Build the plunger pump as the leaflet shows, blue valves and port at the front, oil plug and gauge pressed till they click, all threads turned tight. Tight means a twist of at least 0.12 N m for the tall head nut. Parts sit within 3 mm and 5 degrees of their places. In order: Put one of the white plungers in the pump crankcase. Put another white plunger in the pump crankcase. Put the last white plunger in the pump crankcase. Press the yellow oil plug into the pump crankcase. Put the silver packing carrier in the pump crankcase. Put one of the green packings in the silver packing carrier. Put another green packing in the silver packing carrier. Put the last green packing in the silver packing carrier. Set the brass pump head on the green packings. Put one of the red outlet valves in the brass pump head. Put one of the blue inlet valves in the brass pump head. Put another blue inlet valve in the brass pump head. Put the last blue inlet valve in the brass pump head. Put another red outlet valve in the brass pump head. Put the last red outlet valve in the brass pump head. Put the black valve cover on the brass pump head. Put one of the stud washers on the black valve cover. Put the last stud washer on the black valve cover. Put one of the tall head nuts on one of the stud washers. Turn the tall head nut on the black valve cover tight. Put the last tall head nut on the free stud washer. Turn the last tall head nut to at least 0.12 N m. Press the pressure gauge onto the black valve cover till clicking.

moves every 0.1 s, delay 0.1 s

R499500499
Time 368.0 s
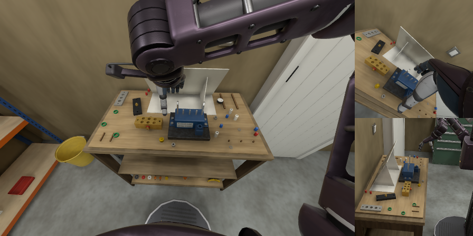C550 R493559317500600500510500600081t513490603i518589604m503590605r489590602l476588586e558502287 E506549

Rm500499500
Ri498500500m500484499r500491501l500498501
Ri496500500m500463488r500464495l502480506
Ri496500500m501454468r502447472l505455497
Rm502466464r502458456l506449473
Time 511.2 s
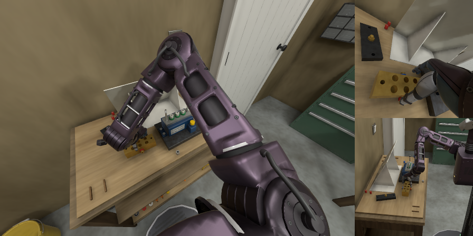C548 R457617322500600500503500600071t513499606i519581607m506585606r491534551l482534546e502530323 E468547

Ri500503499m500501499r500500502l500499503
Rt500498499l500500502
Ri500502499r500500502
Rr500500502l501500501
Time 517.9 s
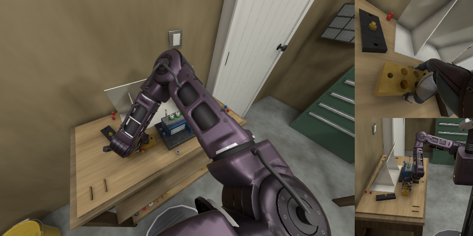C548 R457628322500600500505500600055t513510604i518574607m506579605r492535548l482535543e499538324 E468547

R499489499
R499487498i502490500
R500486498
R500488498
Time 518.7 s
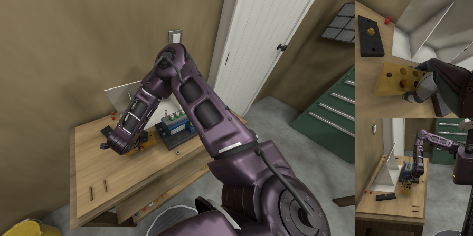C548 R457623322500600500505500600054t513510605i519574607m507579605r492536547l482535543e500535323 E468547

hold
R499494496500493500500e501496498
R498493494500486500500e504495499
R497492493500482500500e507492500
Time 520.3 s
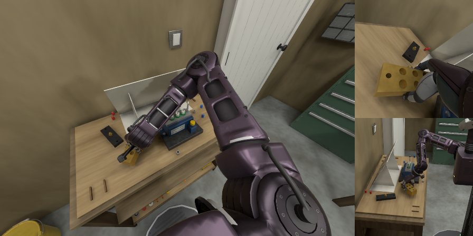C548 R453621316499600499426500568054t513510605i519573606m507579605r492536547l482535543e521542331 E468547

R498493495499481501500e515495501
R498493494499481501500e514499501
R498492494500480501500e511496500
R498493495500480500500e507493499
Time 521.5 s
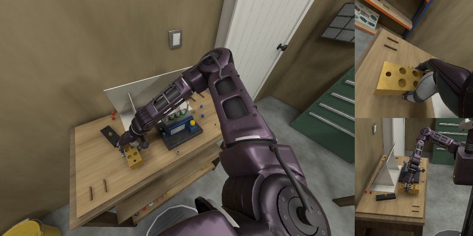C548 R451620312501600496401501485054t515510605i518574606m504579605r492536547l482535543e527538331 E468547

R499496496500481501500t501540487i504489500m499471494
R499501494500487500500
R499506493
R498507494500499500500
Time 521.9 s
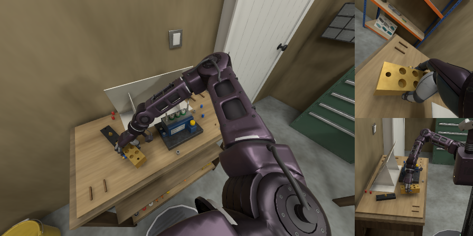C548 R450621311502600497407500464054t514510605i519574606m505579606r492536547l482535543e527544332 E468547

R499503496
R500499498t500540487
R501497498
hold
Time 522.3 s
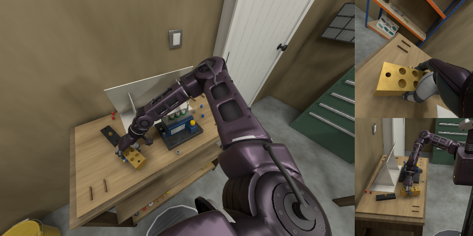C548 R450624310501600496407500464054t514510605i519574606m505579606r492536547l482535543e526546332 E468547

R500495498
hold
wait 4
R500494497
hold
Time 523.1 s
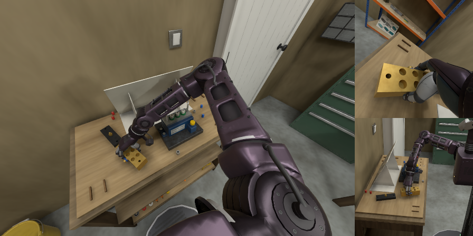C548 R450625310501600496407500464054t512510605i519574606m505580606r492536547l482535543e526546332 E468547

R500494497
hold
hold
R500497499497500499500
R501501500494500499500
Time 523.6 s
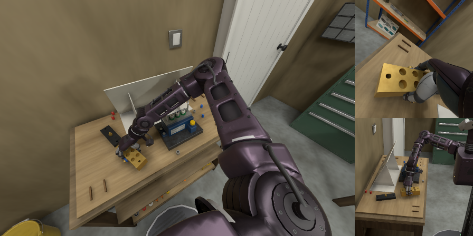C548 R450625310501600496407500464054t512510605i519574606m505580606r492536547l482535543e526546332 E468547

R501503500495500499500
R500501499
hold
hold
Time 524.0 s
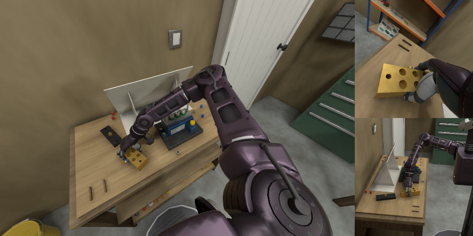C548 R451628310503600490407499464054t511510605i519573606m505580606r492536547l482535543e527551333 E468547

R500495498
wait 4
Rt504538488i502490500m498474495
R500499498t501519497i501495500m499486499
Rt500499500i500501500m500500501
Rt500498500i500503500m500502500
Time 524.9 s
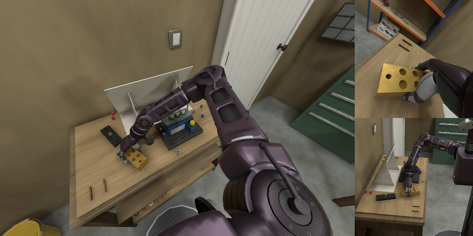C548 R450628311502600491407499464055t511509605i519574606m506580606r492536547l482535543e527552333 E468547

Rt500497500i501504501m500504500
Rt500485499i501508500m500509500r500500501l500500501
Rt501480497i501510498m500508499r500499503l500499503
Rt501487498i501510497r500497504l501498504
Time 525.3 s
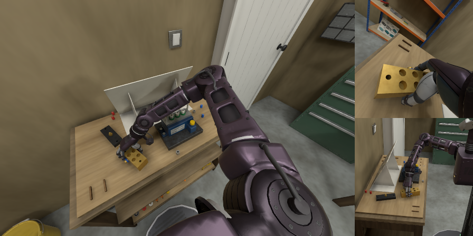C548 R450627311503600491407499464074t511498605i519582607m506587606r492536547l482535543e527552334 E468547

Rt501497500i501506498m500500499r500499505l500499504
Rt501503501i501504499m500496500
Ri500499500r500499503l500500502
Rt500502501r500500502
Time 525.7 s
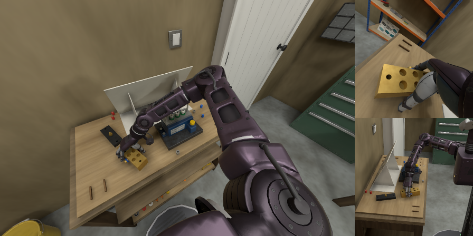C548 R450627311503600491407499464081t513492604i520588605m506587605r492534553l482533548e527552334 E468547

R500500500r500500502l500500501
Rr499500502l500500501
Rr499500502
hold
Rr500501501l501500501
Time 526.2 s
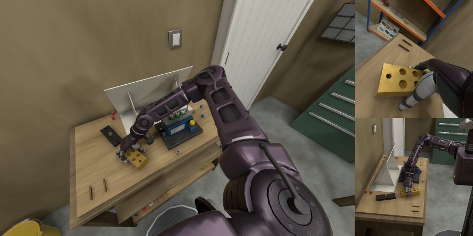C548 R450628311503600491407499464081t512493604i520586605m506586605r491534556l482533550e527552334 E468547

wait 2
R499490499
R499480499e502485499
R499471499
R500470498500501500500r500500499
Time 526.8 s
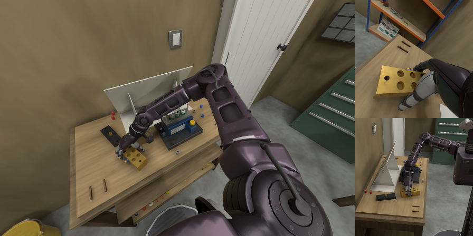C548 R450622311503600491407499464081t512493604i520586605m506586605r491534557l482533550e528547333 E468547

R500478498501507500500
R500488498501512500500e501480497
R499494498501516499500e499484497
R499497498500519499500e503492499
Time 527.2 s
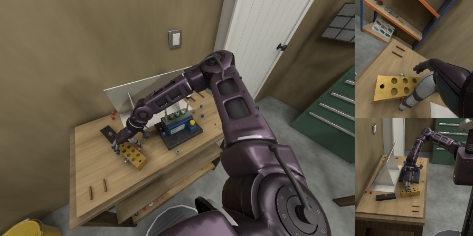C548 R450615311502600491404499472081t512493604i520586605m506586605r491534556l482533550e529541332 E468547

R499498498501520500500
R500499498501520500500
R499499499501520500500
R499498499501520500500
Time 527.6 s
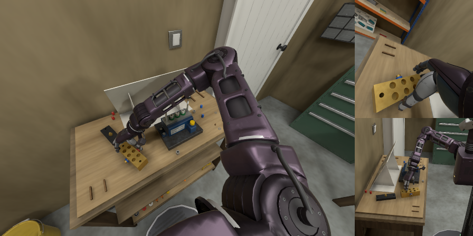C548 R450614311500600492400500499081t512493604i520586605m506586605r491534556l482533550e530540332 E468547

R499498499501520500500
R499498498501520500500
R499499498501520500500
R499499498501520500500
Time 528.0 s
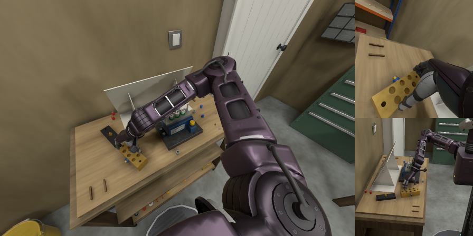C548 R450614311498600494404500527081t512493604i520586605m506586605r491534556l482533550e531546333 E468547

R499499499501519500500
R499499499501519500500
R499499499501519499500e484496499
R500499498501520499500
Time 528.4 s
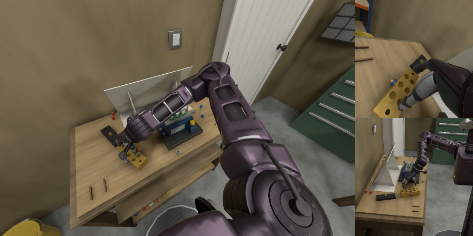C548 R450613311496600495415499553081t512493604i520586605m506586605r491534556l482533550e528549333 E468547

R499499498501520499500e479492497
R499499498500520499500e475486494
R499499499500520498500e473478492
R499499499501519498500e472476490
